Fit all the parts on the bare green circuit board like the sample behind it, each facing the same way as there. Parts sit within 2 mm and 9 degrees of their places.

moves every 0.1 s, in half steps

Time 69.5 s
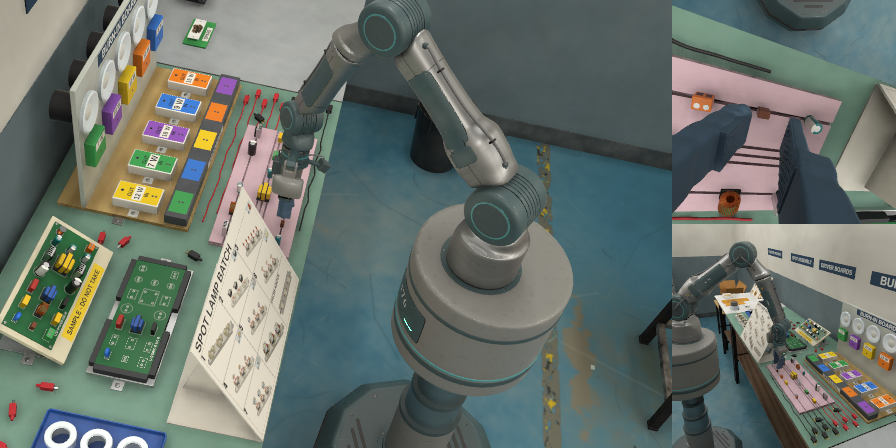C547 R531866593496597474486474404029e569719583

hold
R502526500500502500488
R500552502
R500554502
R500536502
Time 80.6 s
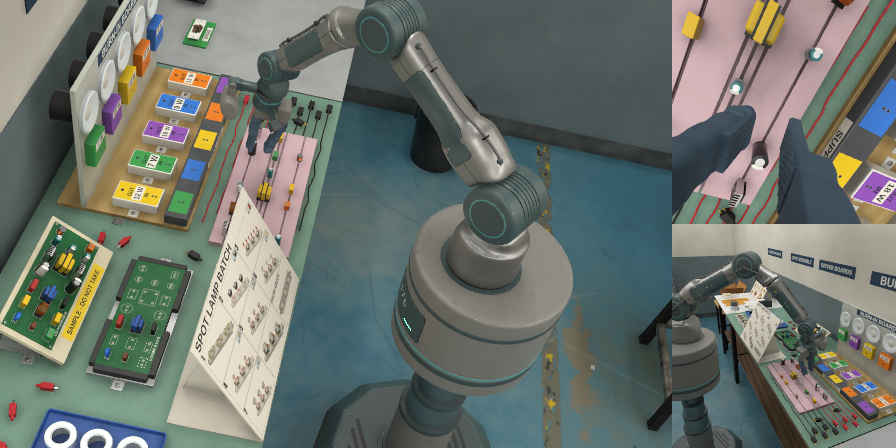C547 R511859643484599499401484498026e571729595

R566518574502524498500
R554526559500520498500
R530532534500514498500
R513528513502508498500
R504516499502504500500
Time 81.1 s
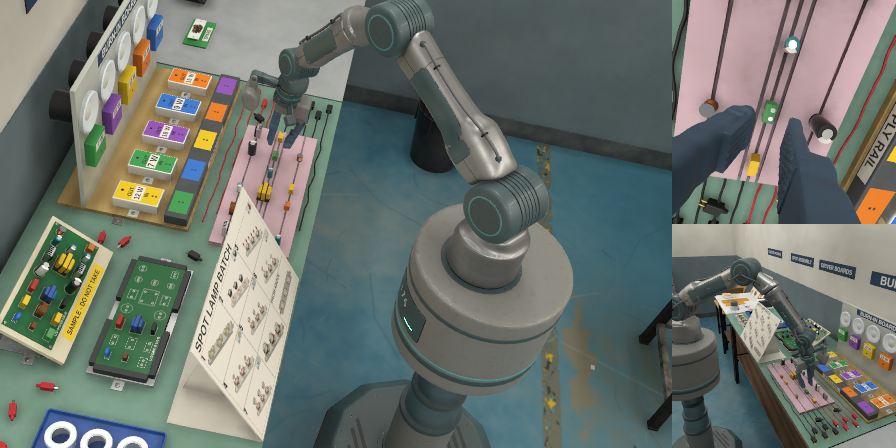C547 R522865656486599501402486514026e575734603

hold
hold
hold
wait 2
R501496496
hold
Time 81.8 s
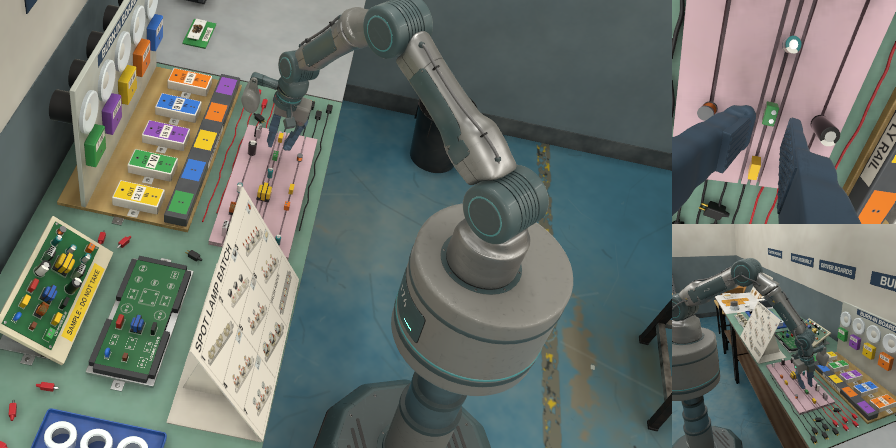C547 R523867656486599502402485515026e575734603

hold
hold
R502520498500500500493
R502540498
R502548498
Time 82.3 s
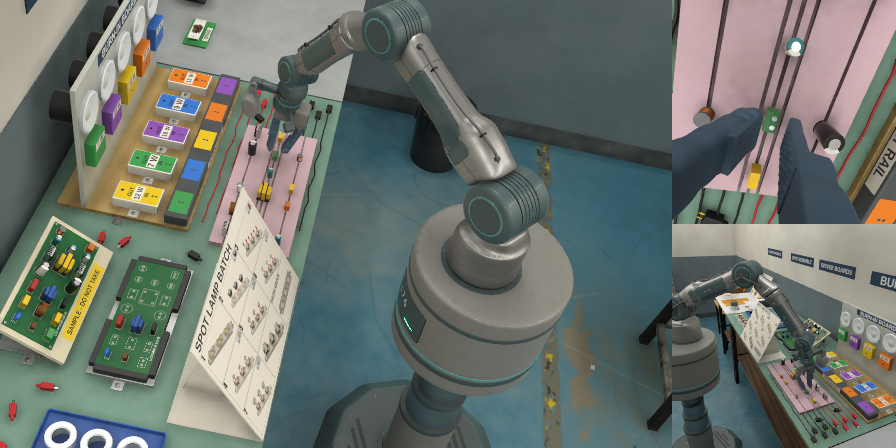C547 R522871655486599502402486515019e574737604

R502536500
R506524497
R506514497
R506506499
hold
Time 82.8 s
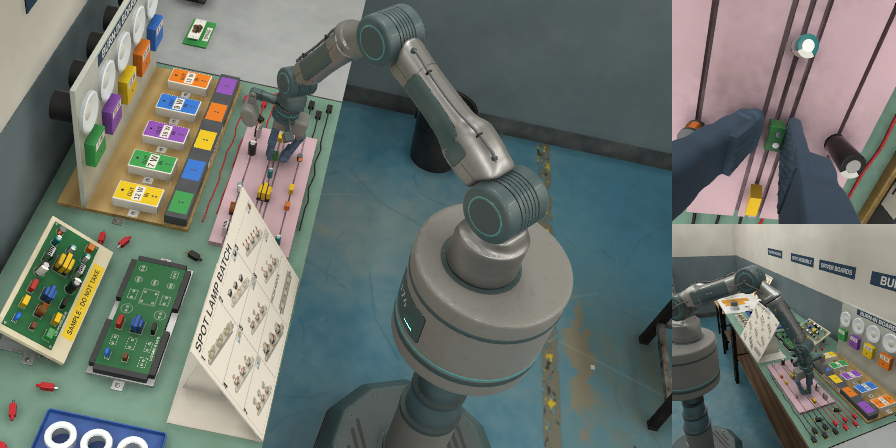C547 R523878655486599502402486515019e572742606

hold
R502496498
hold
R502496498502500500490
hold
R502498498500500500500
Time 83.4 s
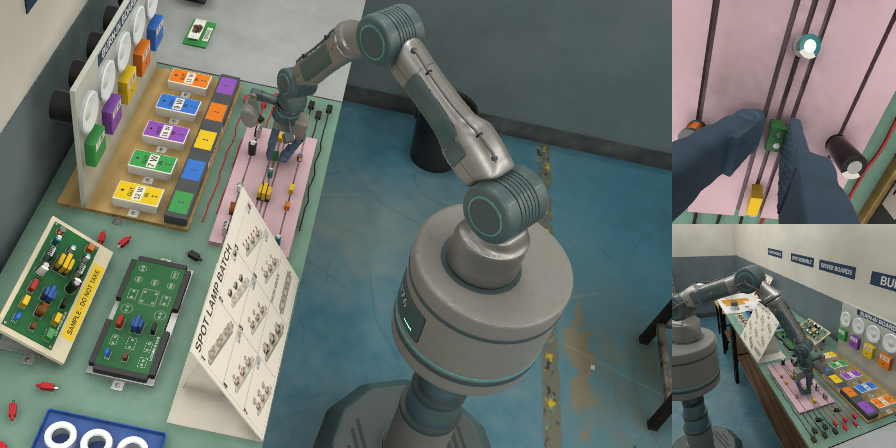C547 R523878655486599503402486515013e572741606

hold
hold
hold
R502470500
R502442498
R492416487
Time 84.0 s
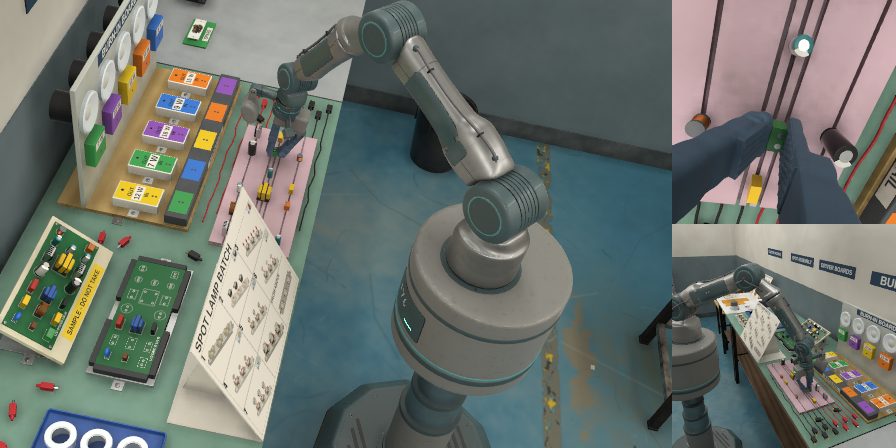C547 R523875656486599502402486515012e574738604

R480414471
R458432446
R442458424
R434480409
R434490407
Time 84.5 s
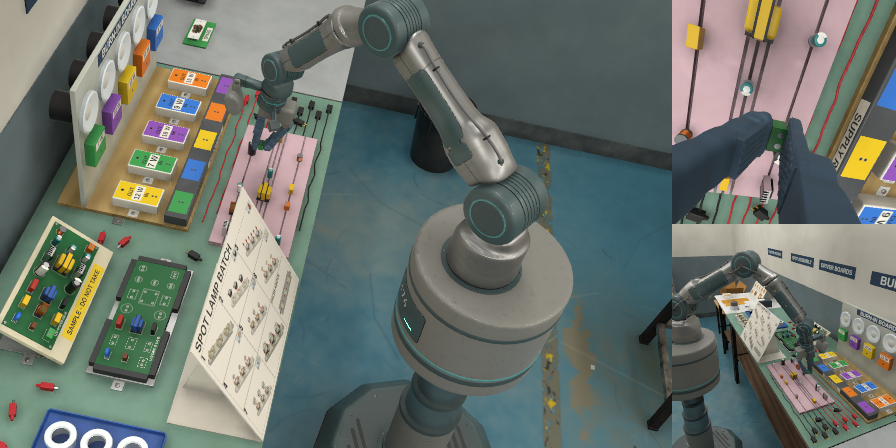C547 R511858641486599503402486515012e570727593

R437496404
R439496404
R441496401
R445496399
R447496399
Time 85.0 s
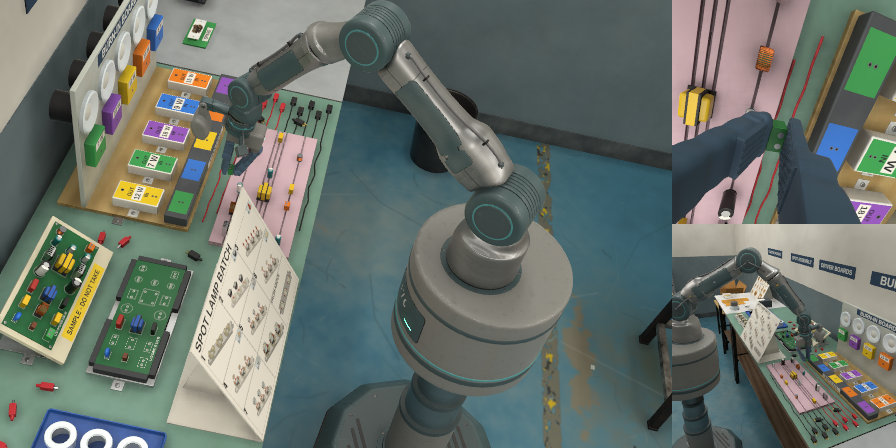C547 R496858618486599503402486515012e560726579

R449496398
R450498396
R454498396
R456498393
R460496393
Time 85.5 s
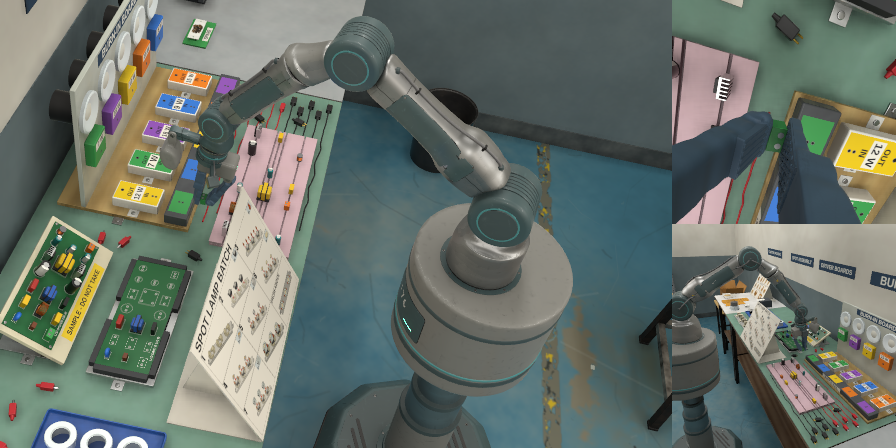C547 R481858589486599503402486515012e553726563

R462496392
R464496392
R466498390
R470496389
R473496387
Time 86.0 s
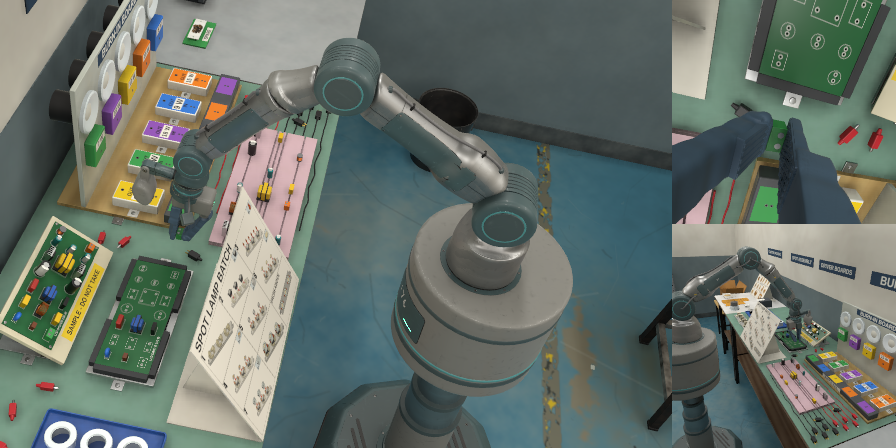C547 R471858561486599503402486515012e548727547

R476496388
R477498386
R482498387
R483498385
R485496385
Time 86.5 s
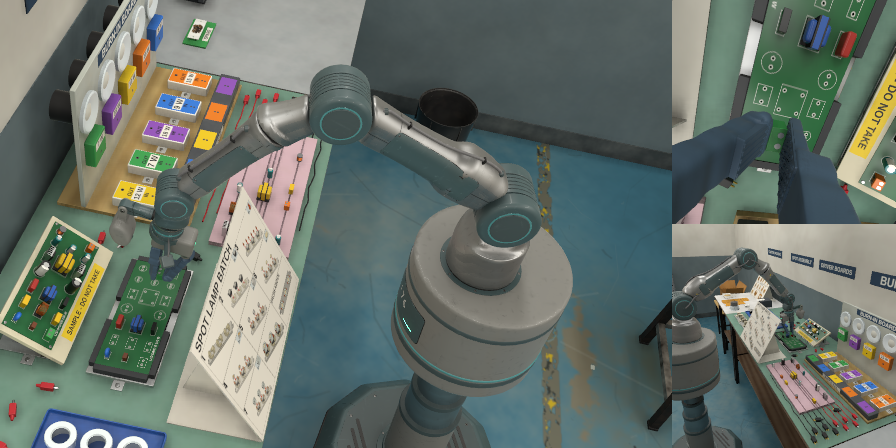C547 R465858531486599503402486515012e545730531

R489496384
R493498386
R493500386
R496506389498500500500
R500518403
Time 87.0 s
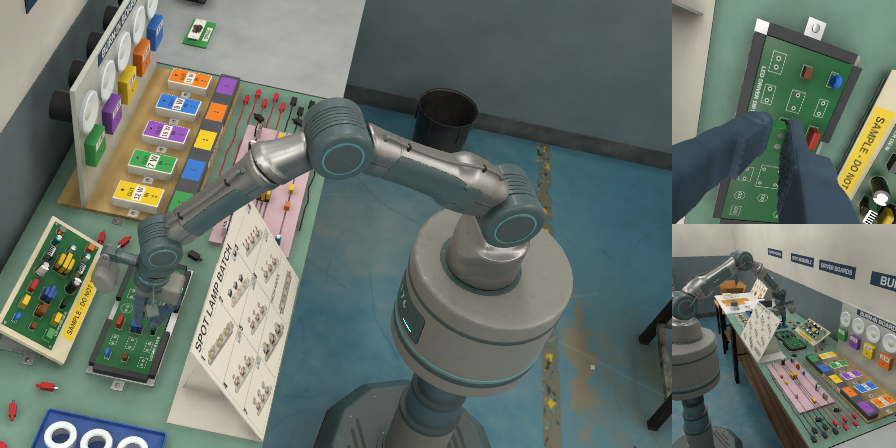C547 R462859501486599503402486515012e544735515

R501528423
R501532455
R501528482
R502516500
hold
